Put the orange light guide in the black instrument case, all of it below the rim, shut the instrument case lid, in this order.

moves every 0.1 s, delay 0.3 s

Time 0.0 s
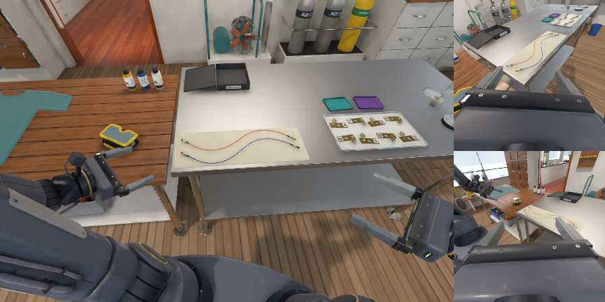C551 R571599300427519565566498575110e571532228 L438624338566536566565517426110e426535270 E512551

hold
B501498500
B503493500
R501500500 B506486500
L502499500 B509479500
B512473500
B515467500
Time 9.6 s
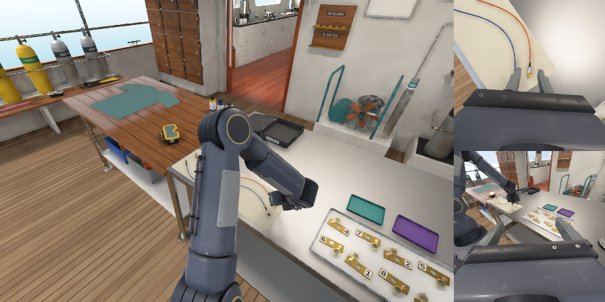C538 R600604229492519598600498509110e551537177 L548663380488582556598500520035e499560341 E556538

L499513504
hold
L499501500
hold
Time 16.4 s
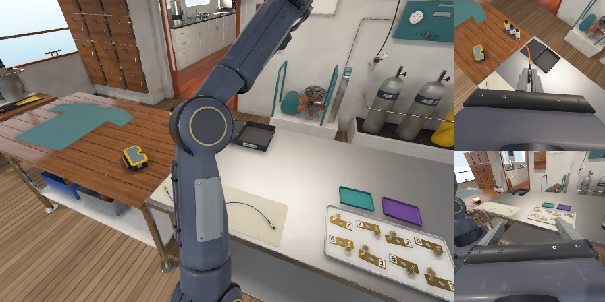C538 R600604229492519598600498509110e555537176 L519543415480568570596500528006e489546323 E556538

B473567436
B474564439
B474562441
B476558445
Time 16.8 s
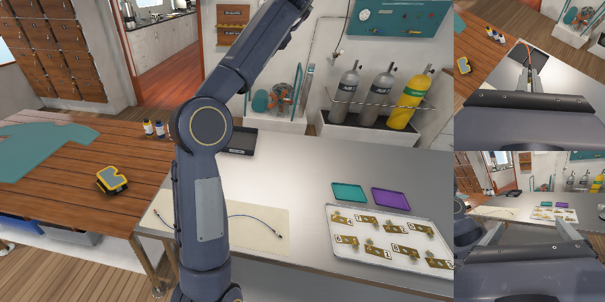C538 R600604229492519598600498509110e555537176 L519543415480568570596500528006e490546322 E556538

B478553450
B480548455
B482543459
B484536466
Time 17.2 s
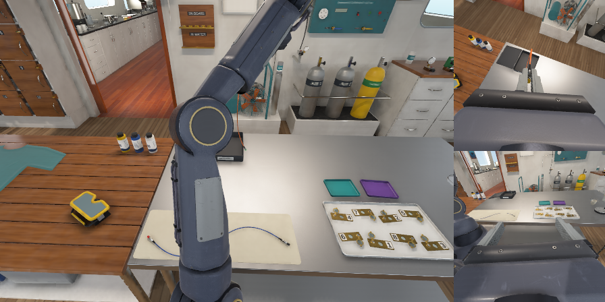C538 R600604228492519598600498509110e555537176 L519543415480568570596500528006e490546323 E556538

B487529472
B490522479
B493515486
B496508493
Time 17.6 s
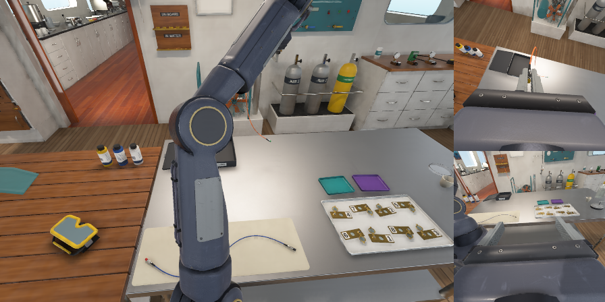C538 R600604228492519598600498509110e553537176 L519543415480568570596500528006e490546323 E556538

hold
hold
hold
hold
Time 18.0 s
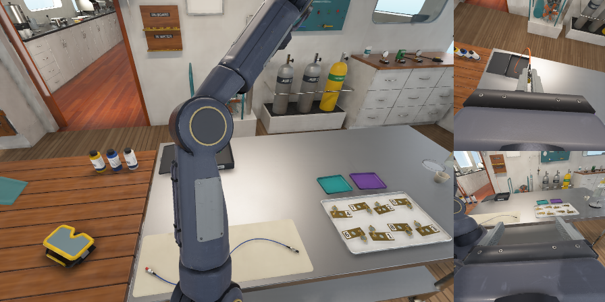C538 R600604228492519598600498509110e551537177 L519543415480568570596500528006e489546324 E556538

hold
hold
hold
hold
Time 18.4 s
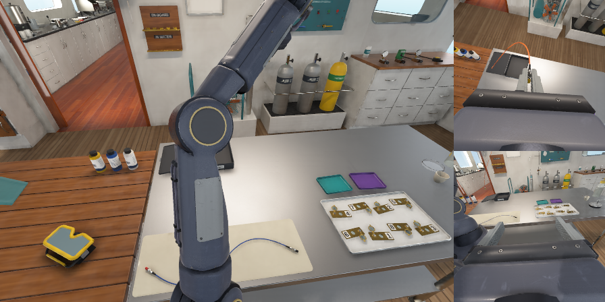C538 R600604229492519598600498509110e551537177 L519543415480568570596500528006e488546325 E556538

hold
hold
hold
hold
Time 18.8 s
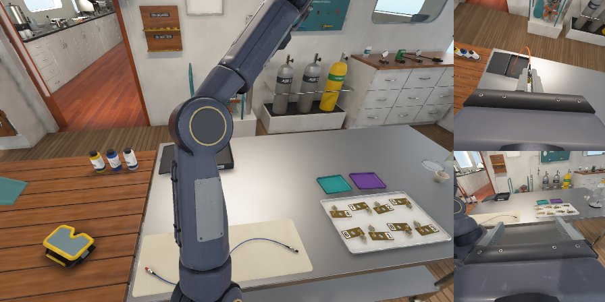C538 R600604229492519598600498509110e551537177 L519543415480568570596500528006e488546325 E556538

hold
hold
hold
hold
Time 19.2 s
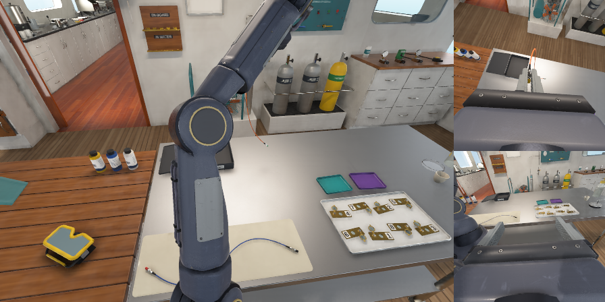C538 R600604229492519598600498509110e551537177 L519543415480568570596500527006e488546325 E556538

hold
hold
hold
hold
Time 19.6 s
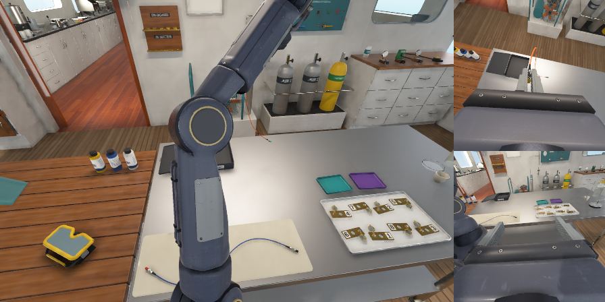C538 R600604229492519598600498509110e551537177 L519543415480568570596500527006e488546325 E556538

hold
hold
hold
hold
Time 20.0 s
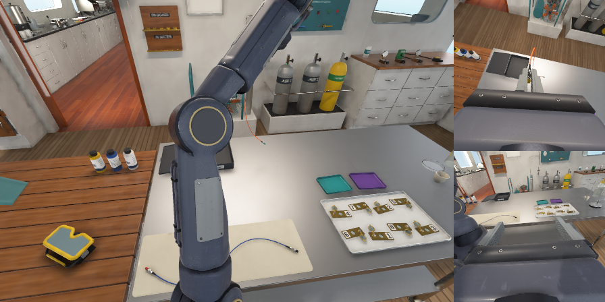C538 R600604229492519598600498509110e551537177 L519543415480568570596500527006e488546325 E556538

hold
hold
hold
hold
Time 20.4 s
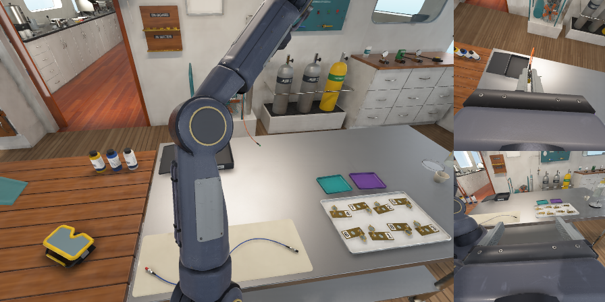C538 R600604229492519598600498509110e551537177 L519543415480568570596500527006e488546325 E556538

hold
hold
hold
hold
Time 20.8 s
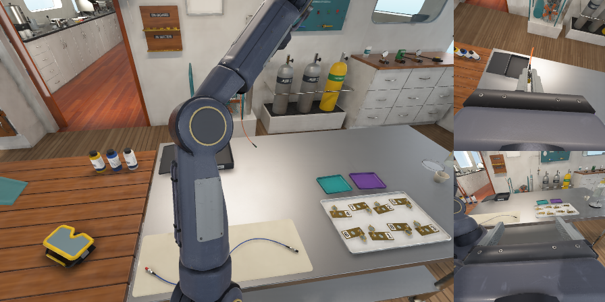C538 R600604229492519598600498509110e551537177 L519543415480568570596500527006e488546325 E556538

hold
hold
hold
hold
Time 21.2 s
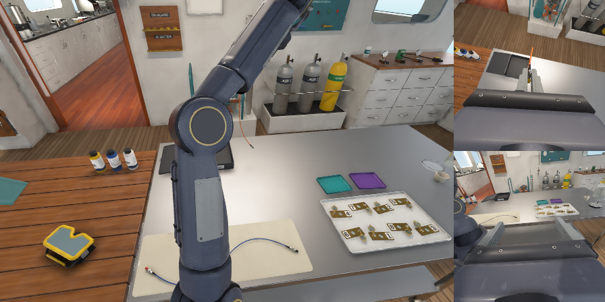C538 R600604229492519598600498509110e551537177 L519543415480568570596500527006e488546325 E556538

hold
hold
hold
hold
